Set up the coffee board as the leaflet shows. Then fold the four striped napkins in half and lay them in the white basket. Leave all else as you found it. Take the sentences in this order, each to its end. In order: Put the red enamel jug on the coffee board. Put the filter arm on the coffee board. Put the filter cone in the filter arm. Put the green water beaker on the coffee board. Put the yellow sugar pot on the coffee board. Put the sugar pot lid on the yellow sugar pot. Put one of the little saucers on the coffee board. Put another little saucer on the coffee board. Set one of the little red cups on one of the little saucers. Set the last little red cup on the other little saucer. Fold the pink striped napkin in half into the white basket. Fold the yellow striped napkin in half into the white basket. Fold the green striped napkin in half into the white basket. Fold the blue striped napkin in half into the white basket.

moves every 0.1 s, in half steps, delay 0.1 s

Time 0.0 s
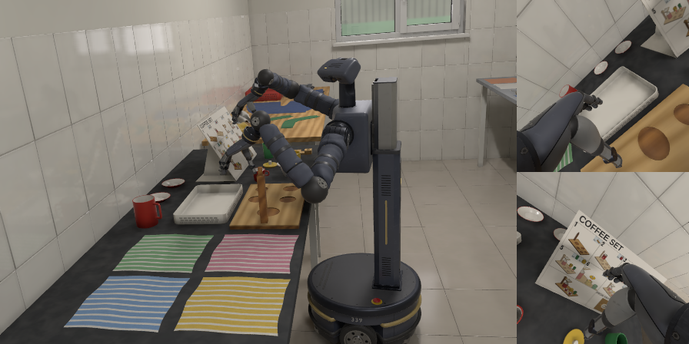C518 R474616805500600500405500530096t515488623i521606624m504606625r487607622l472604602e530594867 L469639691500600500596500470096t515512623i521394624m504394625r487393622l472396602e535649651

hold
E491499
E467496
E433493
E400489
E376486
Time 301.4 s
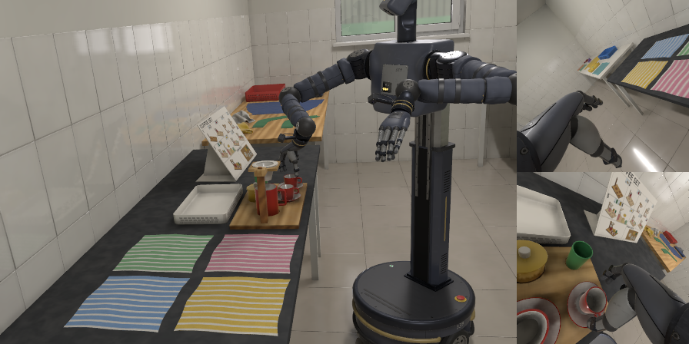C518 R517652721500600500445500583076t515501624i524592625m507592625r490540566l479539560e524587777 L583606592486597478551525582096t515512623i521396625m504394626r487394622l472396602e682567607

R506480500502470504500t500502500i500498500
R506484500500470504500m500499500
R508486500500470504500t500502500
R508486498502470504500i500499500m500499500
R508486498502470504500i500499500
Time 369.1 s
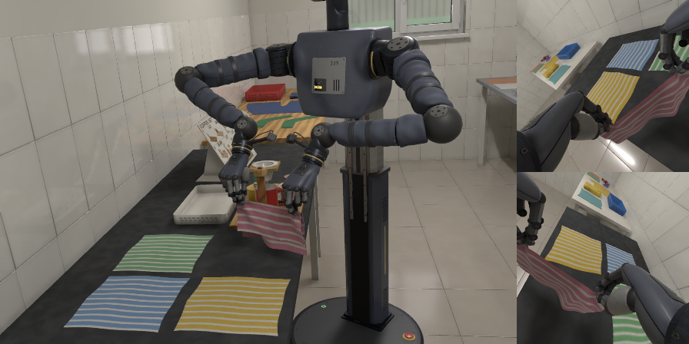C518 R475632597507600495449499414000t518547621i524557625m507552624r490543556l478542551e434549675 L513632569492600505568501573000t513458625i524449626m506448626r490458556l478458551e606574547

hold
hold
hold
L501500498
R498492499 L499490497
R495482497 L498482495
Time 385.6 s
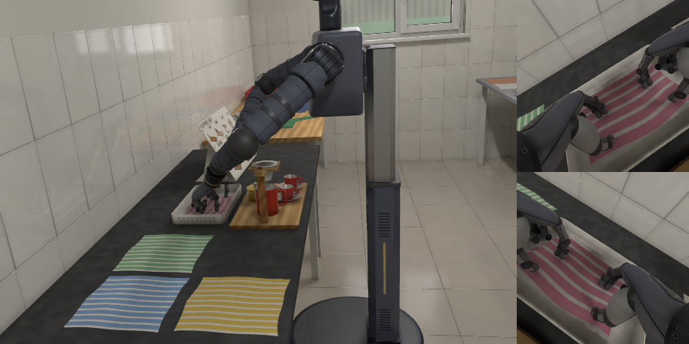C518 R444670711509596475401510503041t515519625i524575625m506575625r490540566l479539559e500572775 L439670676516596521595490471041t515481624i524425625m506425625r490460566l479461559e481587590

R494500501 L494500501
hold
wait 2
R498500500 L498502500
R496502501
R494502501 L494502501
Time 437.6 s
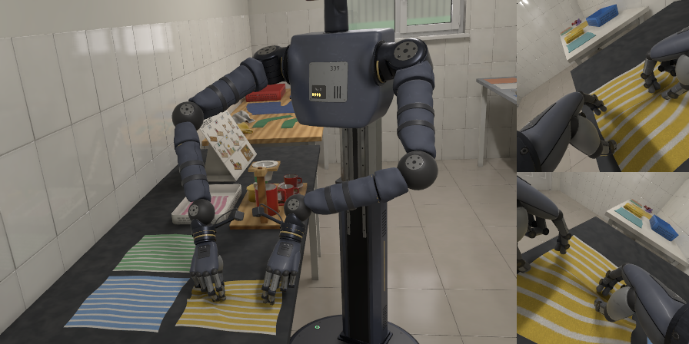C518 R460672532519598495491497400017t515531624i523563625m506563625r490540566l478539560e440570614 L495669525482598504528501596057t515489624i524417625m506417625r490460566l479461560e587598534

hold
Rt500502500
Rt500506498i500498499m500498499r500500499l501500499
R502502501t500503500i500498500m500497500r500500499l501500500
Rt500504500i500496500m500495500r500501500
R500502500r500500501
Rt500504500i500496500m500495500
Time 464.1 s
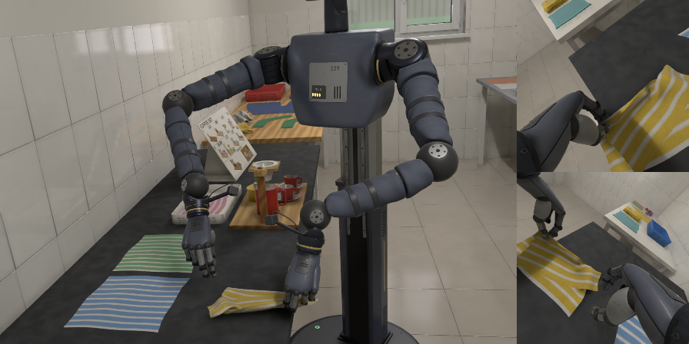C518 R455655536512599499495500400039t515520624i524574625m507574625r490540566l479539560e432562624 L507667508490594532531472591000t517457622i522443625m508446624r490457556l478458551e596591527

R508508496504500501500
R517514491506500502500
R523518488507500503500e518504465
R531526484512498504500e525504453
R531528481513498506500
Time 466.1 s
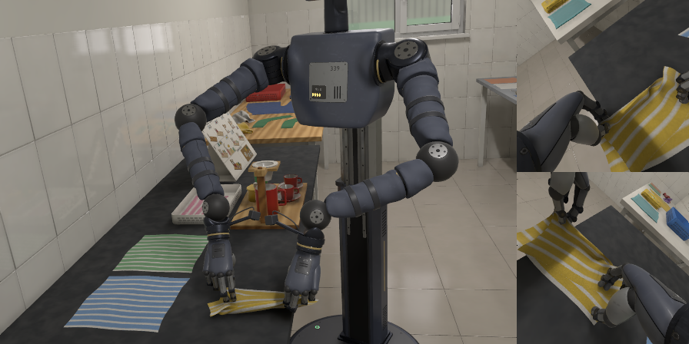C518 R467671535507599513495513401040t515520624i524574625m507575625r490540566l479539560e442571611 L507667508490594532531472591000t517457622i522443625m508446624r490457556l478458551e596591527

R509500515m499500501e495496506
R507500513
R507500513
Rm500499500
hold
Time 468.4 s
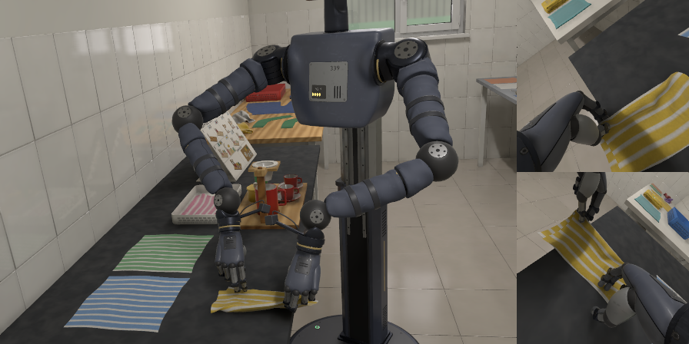C518 R474671545507599513496514401040t515520624i524574625m506574624r490540566l479539560e438573620 L507667508490594532531472591000t517457622i522443625m508446624r490457556l478458551e596591527

hold
Rm501500500
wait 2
R500498500
R500492500
R500484500
R500476500
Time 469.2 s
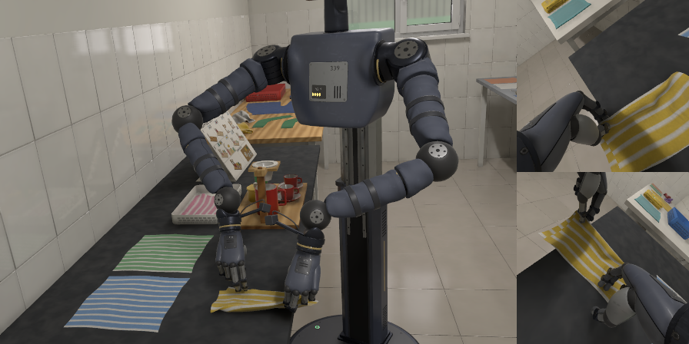C518 R474671546507599513495514401040t515520624i524574625m507574625r490540566l479539560e438573620 L507667508490594532531472591000t517457622i522443625m508446624r490457556l478458551e596591527

R498474496
R494474488t500499500
R490478477501500498500e500474477
R485482468
R483486461504500498500
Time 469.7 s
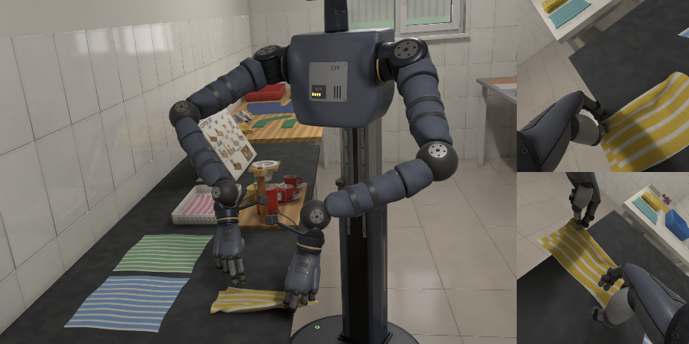C518 R472664542508599513496514401040t515519624i524574625m507574625r490540566l479539560e437567617 L507667508490594532531472591000t517457622i522443625m508446624r490457556l478458551e596591527

R483490461t500499500i500501500m500501500
R481490459503498500500
R483490461503498500500
R484492459503500500500
R487498459
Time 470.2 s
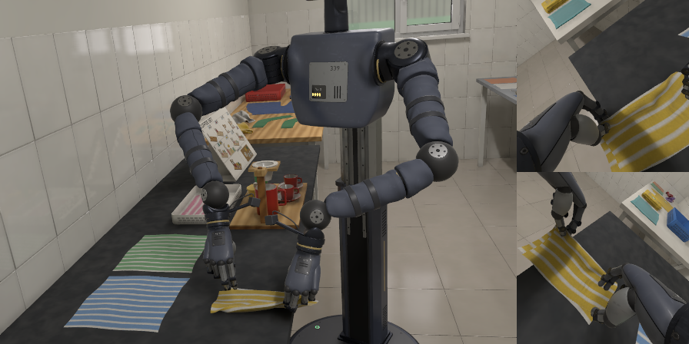C518 R468662533509598516496517401042t515518624i524575625m507575625r490540566l479539560e440564610 L507667508490594532531472591000t517457622i522443625m508446624r490457556l478458551e596591527

R490502461503500500500
R492502463504500498500
R492502468
R494502475502500501500
R495504483502500501500
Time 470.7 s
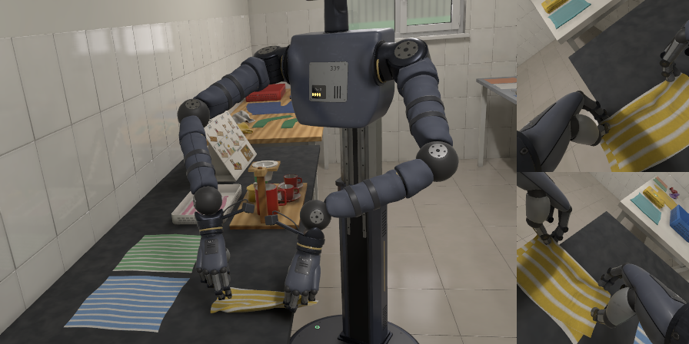C518 R465662522510598519496520402042t515518624i524575625m507575625r490540566l479539560e448567602 L507667508490594532531472591000t517457622i522443625m508446624r490457556l478458551e596591527

R498502490
R499500494
hold
hold
hold
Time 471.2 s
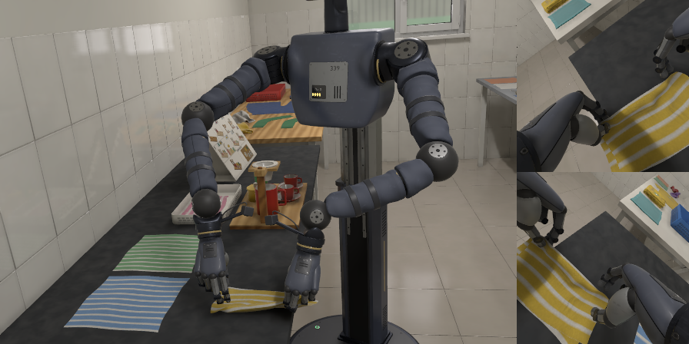C518 R465662520509598520496520402042t515518624i524575625m507575625r490540566l479539560e449568601 L507667508490594532531472591000t517457622i522443625m508446624r490457556l478458551e596591527

R495514491506500499500t500505500i500496500m500495500
R491528483511498499500
R495536483513498500500t500505500i500496500m500495500
R496534489510498500500t500504500i500496500m500495500
R498526496t500504500i500496500
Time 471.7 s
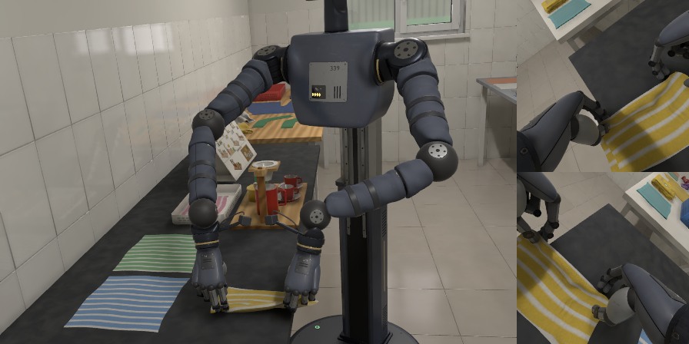C518 R463668517509596527497528404032t515524624i524571625m507569625r490540566l479539560e457574597 L507667508490594532531472591000t517457622i522443625m508446624r490457556l478458551e596591527

R500518500t500501500i500500501m499500500
Rt500507499i500497500m499497499r500500499l500500499 L499498502
R500504500t500503500m500497500r500500501l501500500
Rt500505499i500496499m500497499r500501500
Rt501514496i499492498m500493498r500501498l500501498
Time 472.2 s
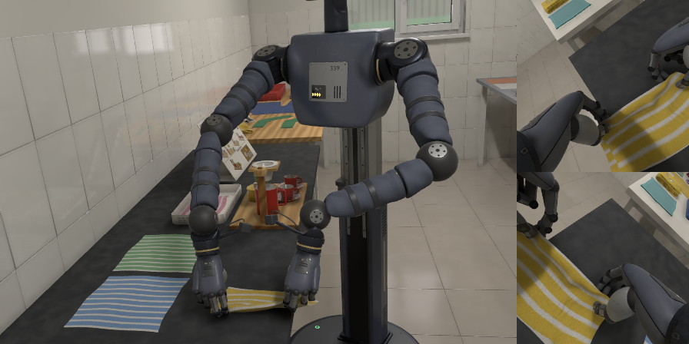C518 R463671517510595528498529404021t515529624i524566625m506565625r490540566l479539559e463578595 L507667508490594532531472591000t517457622i522443625m508446624r490457556l478458551e596591527

Rt500502500i500499500m500499500r499500500l500501500
R500500500t501507498i500497499m500497499r500500499l500500499
Rt500496502i500502501m500501501r500500501l500500501
Rt499494502i500501501m500502501
Rt499493502l500500501
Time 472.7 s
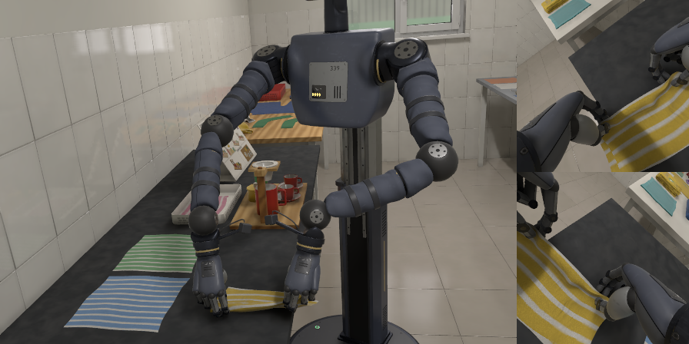C518 R463671517509595528498528404012t516536623i523563625m506561624r490541565l479539559e463578595 L507667508490594532531472591000t517457622i522443625m508446624r490457556l478458551e596591527

hold
hold
R500500503t500501500
R500502503t501507498i500497499m500498499
R500502503t500504500i500497500m500498500
Rt500503500i500496500m500496500
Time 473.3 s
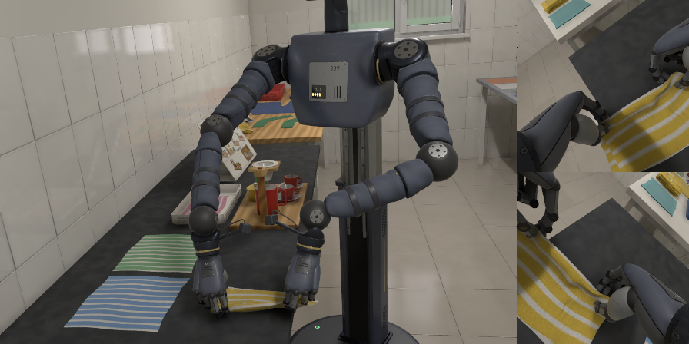C518 R463671517509595528498529404015t515533624i523563625m506563625r490541566l478539560e463578595 L507667508490594532531472591000t517457622i522443625m508446624r490457556l478458551e596591527

R500500503t500501501i500496500m500497501
Rt500503500i500495500m500496500
Rt500504500i500496500m500496500
Rt500504500i500495500m500495500
Rt500504500i500495500m500496500
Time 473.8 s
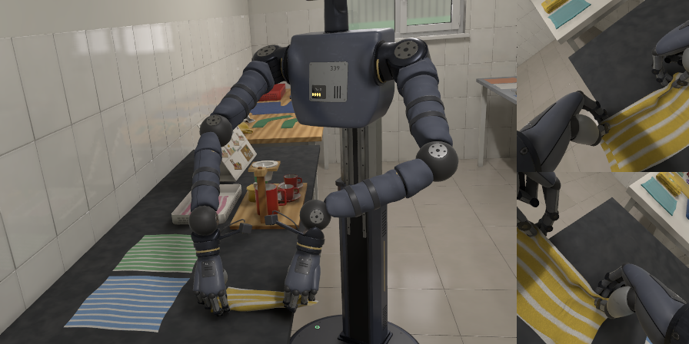C518 R463672518509595528498529404004t515538624i524556625m506557625r490541566l478539560e462578595 L507667508490594532531472591000t517457622i522443625m508446624r490457556l478458551e596591527

Rt500504500i500495500m500495500
Rt500505500i500494499m500495500
Rt500506500i500493499m500495500
Rt500504499m500494499
Rt501515495i497492497m499493496r500500499l501500499
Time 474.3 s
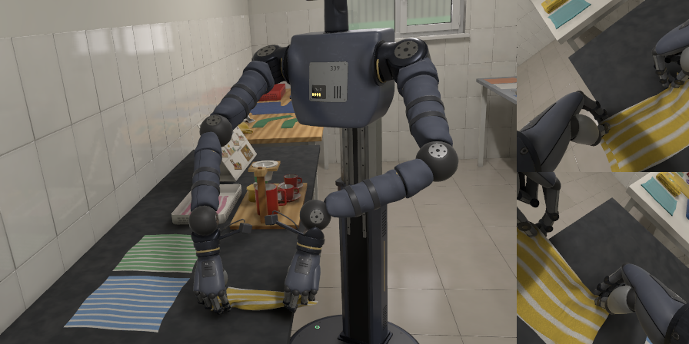C518 R463672518509595528498528404000t515539626i525552626m506552627r490541566l478539560e462578595 L507667508490594532531472591000t517457622i522443625m508446624r490457556l478458551e596591527

Rt503529488i495487494m498487492r500500497l501500497
R499496502t505539481i494483492m498483489
R497490503497502500500r500500497l501500497
R495486503r500500497
R495484503l500500498e482480503
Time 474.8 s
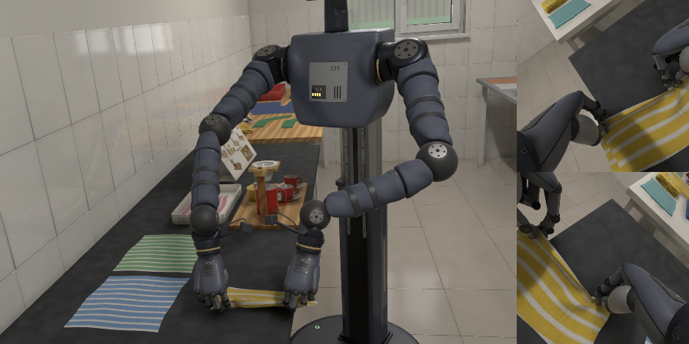C518 R464671518510596527497528404000t513540626i523549625m506551626r490540563l479539556e461577596 L507667508490594532531472591000t517457622i522443625m508446624r490457556l478458551e596591527

R496484502i495483492r500500497l500500498
R497484500l500500498
R497488500r500501497l500501498
R499490502t505533483i495488494l500501498
R500494500
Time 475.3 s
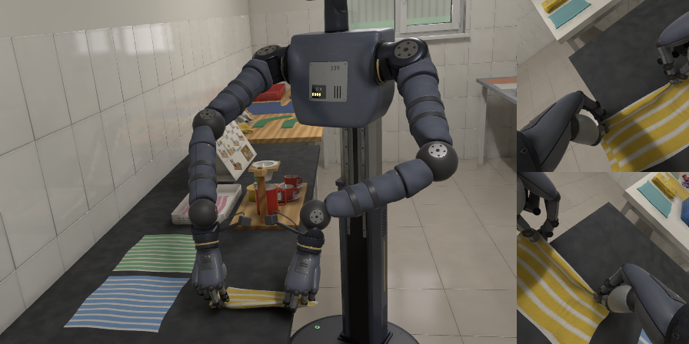C518 R463667518510596527497527404000t514543625i523545624m506551626r490541558l479540553e457573597 L507667508490594532531472591000t517457622i522443625m508446624r490457556l478458551e596591527

Rr500501499l500501499
Ri495489494l500501499
Rr499501499
R500498500r499501499
R500496503 L500496503499500502500
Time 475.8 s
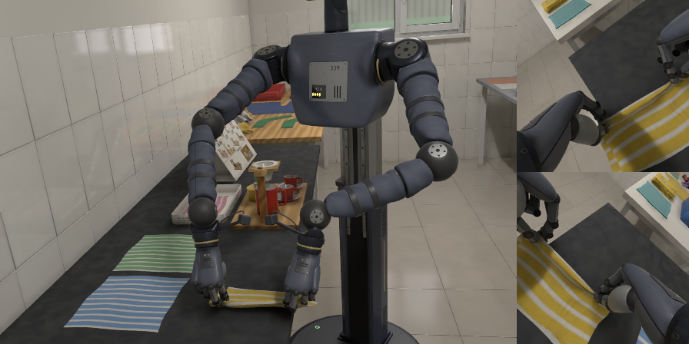C518 R463666518510596527497527404000t514544625i524545624m506552626r490542557l478541551e457573597 L507667508490594532531472591000t517457622i522443625m508446624r490457556l478458551e596591527

R499492504497500500500t505528485 L500492503497500500500
R500486510494502501500 L502486507497500500500
R499480514494504501500 L502482510494502501500
R500474516493506499500t501502499i499500500m500498499r500500501l500500501 L502476514493502502500
R501468518492506501500r500499503l501499502 L500472516492504501500
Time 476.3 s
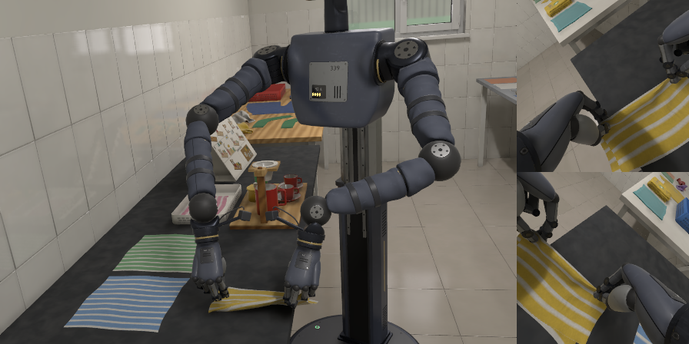C518 R463663520510597523495524403000t515549623i524547625m506549625r490543556l478541551e450568600 L507664510490595529532476592000t517457622i522443625m508446624r490457556l478458551e599590526

R500466523492506501500t501504498i498499499r500499504l501499503e461456523 L502468517492504501500e510488490
R500466526490506500500t501506497i498497498m500496497r500500501l501500501 L502466520492502501500
R502466527490506500500m499496498r500501497l500501498 L501466521492502501500
R503464528492504501500t502504497i499497499m499497498r500501497 L500466523492502501500
R502464530492504501500t502499499i500499500m500499499r500501497 L502466522492502504500
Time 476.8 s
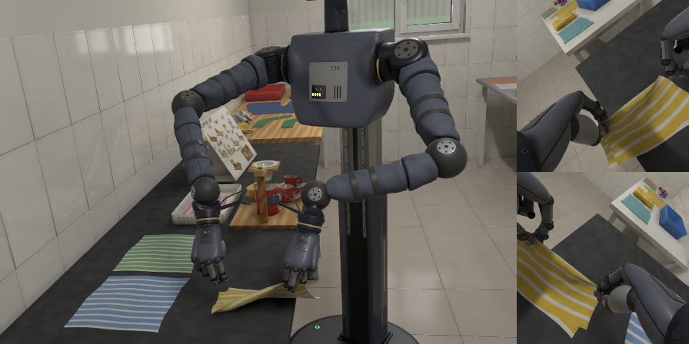C518 R463655525510598515490516402000t515547623i524550625m506550625r490542558l478541553e442559606 L507656514489597522534483592000t517457622i522443625m508446624r490457556l478458551e601588525

R502466530492504501500t502499500m500499500r500501500 L502468522492502504500
R502468530492502501500t501500500i501500500m500500501r500500502l501499502 L501468524493500502500
R500468528492502501500r500499503 L500468526493500502500
R498470532492504501500t501500499l501499502 L499470527493502502500
R497472533494506501500m500500499r500499502l500500502 L499472527493504502500
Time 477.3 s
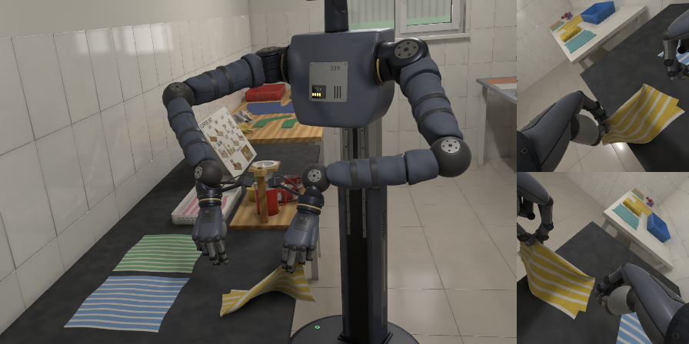C518 R463646532509599506487507401000t515546623i525550625m505550626r490542558l479541553e434555617 L508647520487598515535490593000t517457622i522443625m508446624r490457556l478458551e603588525

R495476535496506499500e480490541 L496472527493504502500
R495476535496506499500l500500501e482488539 L493474528496504502500
R492478535497506500500 L487474528496506502500e487494494
R491480537497508500500 L486476527496506502500
R491480537497508500500 L486476527496508502500
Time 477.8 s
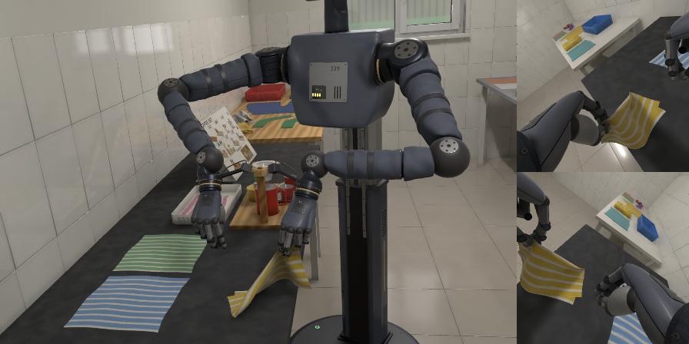C518 R462639541509600501481503402000t515545622i525550625m505550625r490541560l478540555e428553628 L506640527485598510539496592000t517457622i522443625m508446624r490457556l478458551e602588524

R492480539497508500500 L487476528497508500500
R494476536497506500500 L489474527497508500500
R497476533499506502500 L492474527499508502500
R502476527499508502500 L495474522499508502500
R507476523499508502500 L500474516497506500500
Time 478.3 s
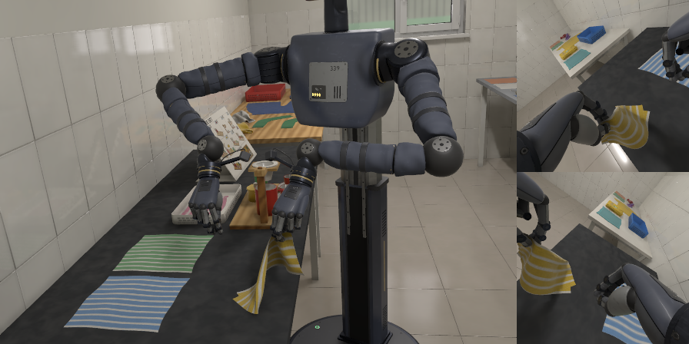C518 R460633551508600497475500403000t515545622i525550625m505550625r490541560l478540555e425551639 L503634534485598509545499589000t516457622i522443625m508446624r490457556l478458551e598587524

R508480519500506500500 L504476511499506502500
R506482515500504500500 L505480509
R505488509 L503488505500504500500
R503492505500502500500 L502492504
R500496503
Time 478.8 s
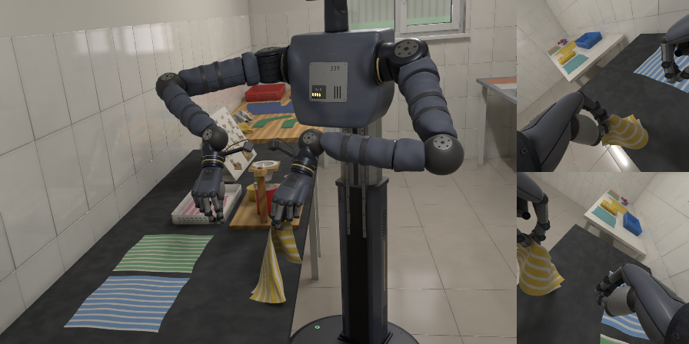C518 R462628555507600496470499405000t515545622i525550625m505550625r490541560l478540555e424550644 L503628537484598508549501587000t516457622i522443625m508446624r490457556l478458551e598586523

hold
R502500501
hold
hold
R500500500 L500498500
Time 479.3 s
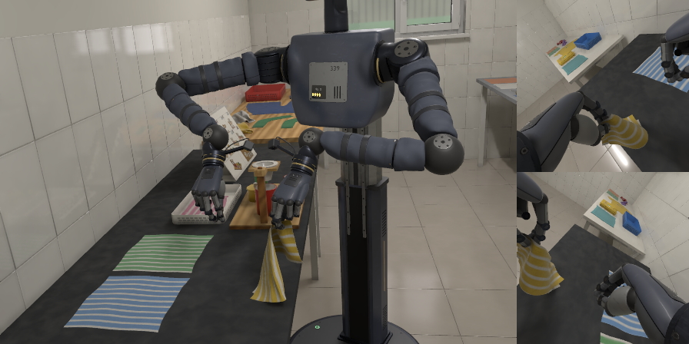C518 R462627556507600496469499405000t515545622i525550625m505550625r490541560l478540555e424550644 L503628537485598508550500587000t516457622i522443625m508446624r490457556l478458551e598586523

R497500503 L499496502497500500500
R493500505500502500500m499501500 L496492502
R487498510t500498501i500501501m499502501r500500502l501500501 L493486502496502502500
R480496515500504500500t500492501i500505501m500506501r500499503l501499503 L490480502493502502500e487490494
R474496523500506500500t500489501i501509501m500509501r500499505l500499504 L486474504489502504500e481488495
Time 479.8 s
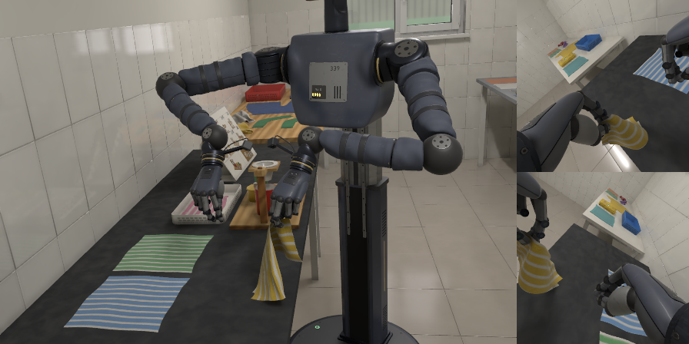C518 R460627557507600496469499405000t515545622i526551626m504551625r490541561l478540555e424550646 L503626537484598507550502586000t516457622i522443625m508446624r490457556l478458551e597585523

R470496525500506500500t500491501i500508500r500499503l500499503 L483468505489502504500
R465496528500506500500t500494501i500507500m501505500r500500502 L481464508489502504500
R463496530500508500500t500495501i499505500m501505500r500500501 L478466508489502504500
R464494532500508500500i499503500m501503500l500500501e499488543 L474470510489504504500
R465494534500508500500t500497501i499502500m501503500e500486541 L472476513490504502500
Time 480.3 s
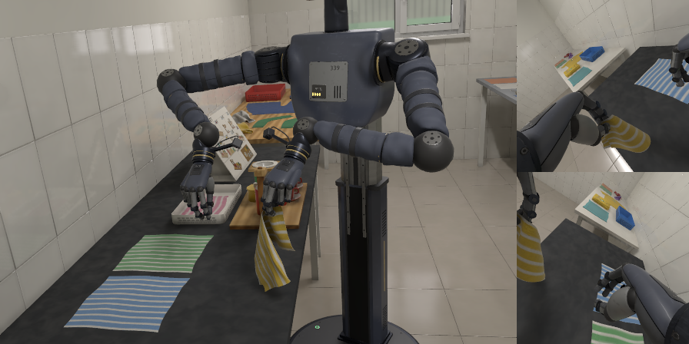C518 R452626564507600496463499407014t515533624i525562626m505561626r490540565l479539559e423548656 L498618538481598497552513585000t516457622i522443625m508446624r490457556l478458551e591583522

R467496535500510500500t500498500i499501499 L468482515492502501500
R468496536500510500500i499501499 L465486518493502502500
R470496537500510500500t500499500m500501499 L463490521494502501500
R470496540500512500500t500498500i500502500m500502499 L460492522494502501500e451494510
R472496542500512500500i500502500 L460490522494504501500
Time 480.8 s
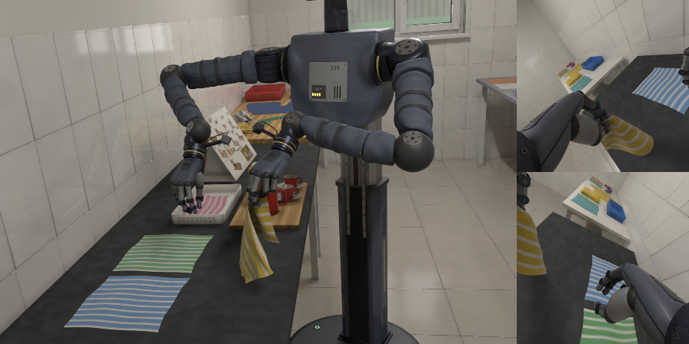C518 R443625573507600495455499411020t515529624i524564625m506564626r490540566l478539560e424546667 L489613542479597491553519582000t516457622i522443625m508446623r490457556l478458551e580583524

R472496542500512500500t500498500i500503500m500502500 L460492522496504502500
R473496540500512500500 L460492522496502502500
R472496539500512500500t500497500i500502500m500502500 L463492521494502501500
R472496539500512500500 L463492521
R473496540500512500500i500502500m500502500 L460492522497504500500
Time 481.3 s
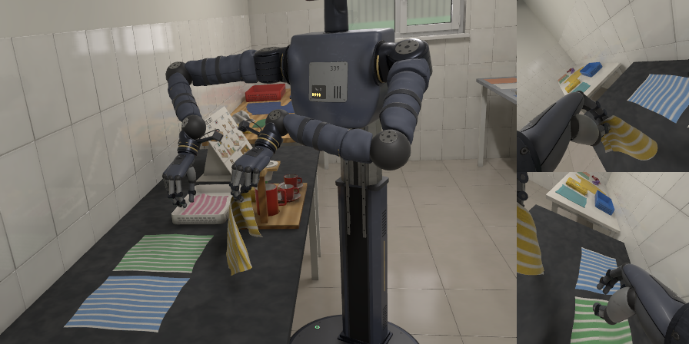C518 R435624584506600494445498416026t515527624i524567625m506567625r490540566l478539560e427545680 L478611548478597487555524580000t516458622i522443625m508446623r490457556l478458551e568582528

R475498541502510501500t500499500 L461492523496504502500e461490517
R475498541502510501500 L463494524496504502500e463490517
R477498538500510500500m500501500 L468498523e466494517
R481498536500508500500 L471500523500504500500
R485498532500506500500 L477500520
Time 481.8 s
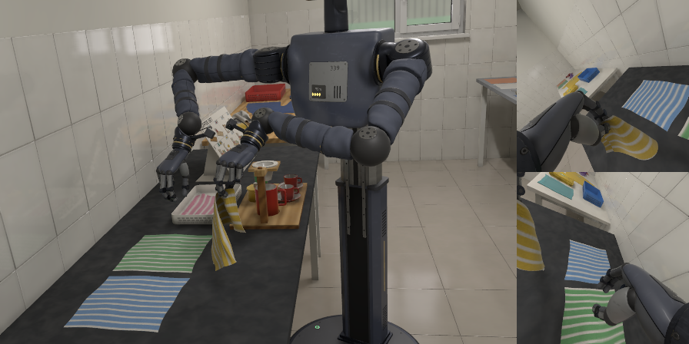C518 R428623594505600493437498422030t515525624i524569625m506569625r490540566l478539560e431544691 L468610554477596485558526578000t516458622i522443625m508446623r490457556l478458551e558580532

R489500527500504500500 L479498517500504500500
R493500518 L487500510
R497500510500502500500 L492500507
R497500503 L497500503
R499500502
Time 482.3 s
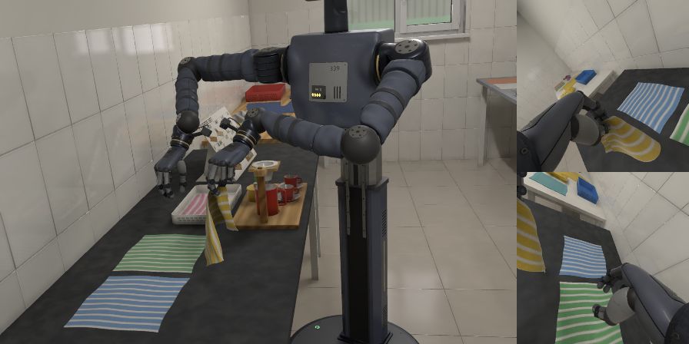C518 R426623601505600493435498424030t515525624i524569625m506570625r490540566l478539560e434543697 L463610558477596485560526576000t516458622i522443625m508446623r490457556l478458551e554580535

hold
hold
hold
hold
hold
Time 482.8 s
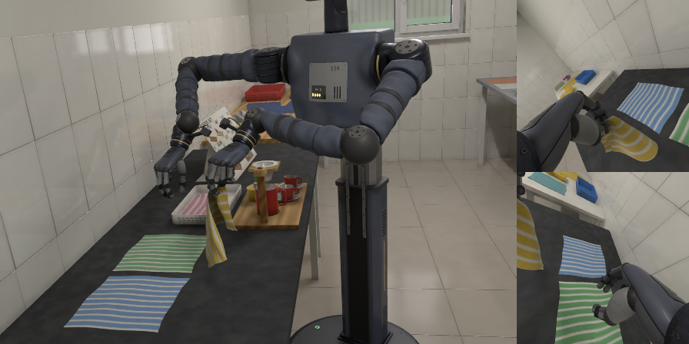C518 R425623601505600493434498425030t515525624i524569625m506570625r490540566l478539560e435543697 L463610558477596485559526576000t516458622i522443625m508446623r490457556l478458551e553580535

hold
hold
hold
hold
hold
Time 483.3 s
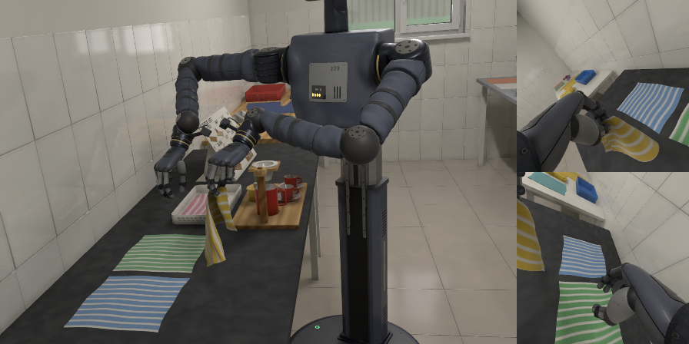C518 R425623601505600493434498425030t515525624i524569625m506570625r490540566l478539560e435543697 L463610558477596485560526576000t516458622i522443625m508446623r490457556l478458551e553580535

hold
hold
R501502498 L500504500
R502504494 L500508500501500498500
R503508490500498500500 L501516498
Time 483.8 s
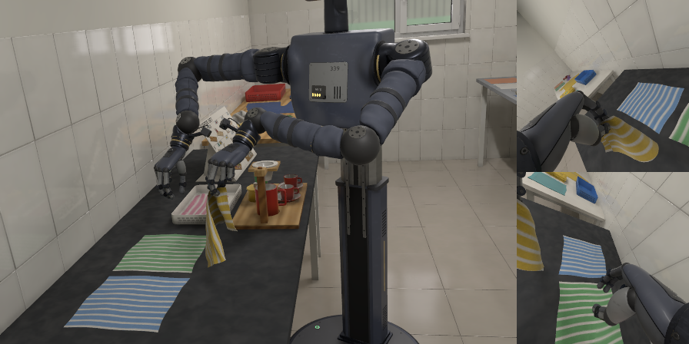C518 R425624601505600493434498425030t515525624i524569625m506570625r490540566l478539560e434543697 L463610558477596485559526576000t516458622i522443625m508446623r490457556l478458551e553580536

R504512488500496500500 L501522498503500500500
R505514484500494500500 L505530497504500498500
R508516481501494498500 L507534495504500495500
R510518478501494498500 L512536489505498494500
R510520475502494501500 L515534484505496494500e514506496
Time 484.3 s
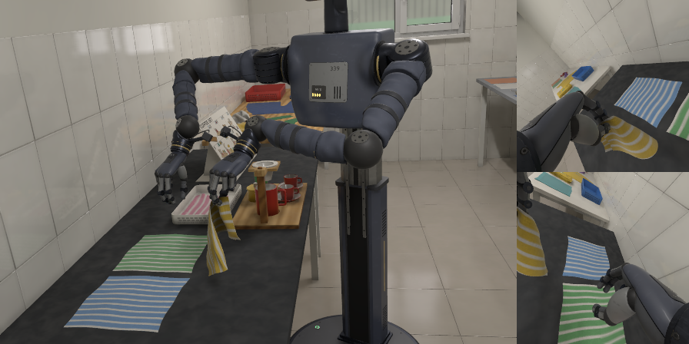C518 R427627596506600494438499422030t515525624i524569625m506570625r490540566l478539560e432544692 L464617557480597488560522577000t516457622i522443625m508446623r490457556l478458551e555583536

R510518472503494500500 L521532481505496491500
R511516473501494498500 L522534479505496491500
R511516473501494498500e486502463 L523534478505496491500
R514516473501494498500 L522532479506496492500
R513516472503494500500 L523532478506496492500
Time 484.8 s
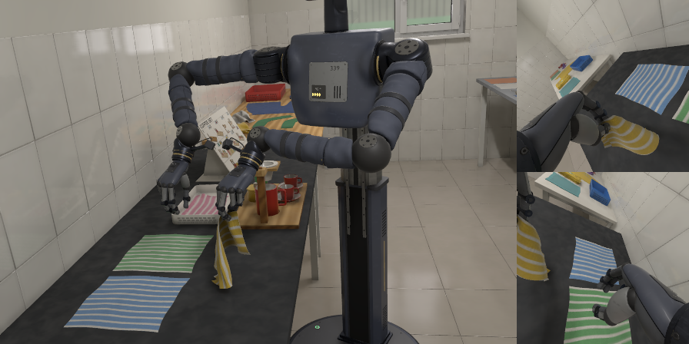C518 R430632588507600496442501418030t515525624i524569625m506570625r490540566l478539560e427546681 L470627551489599493558513580000t516457622i522443625m508446624r490457556l478458551e561585534

R514518473504494498500 L523534478508496493500
R513516472503494497500 L523534478508496493500
R513516472501494498500 L523532478509496495500
R514516473501494498500 L523532478509496495500
R514514473503494500500 L523534478508496496500e524504489
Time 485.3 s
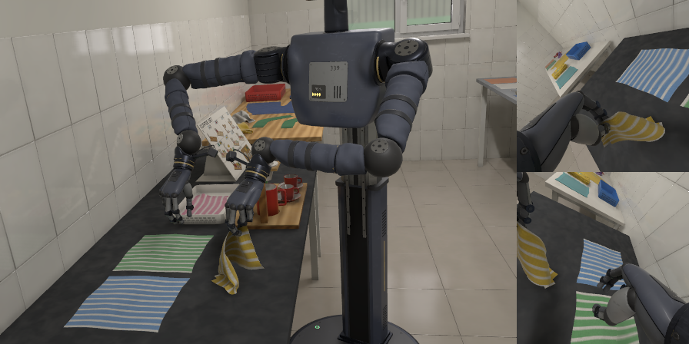C518 R434637581509600499447504415030t515525624i524569625m506570625r490540566l478539560e425548671 L477636546494600500556503583000t516457622i522443625m508446624r490457556l478458551e568588533

R516514474503494500500 L523534478508496496500
R516514474501494498500 L524532476510496498500
R518514474501494498500 L526532477511496496500
R518516474503494500500 L525532479509496495500
R518514474503494500500e497504462 L523532478508496496500
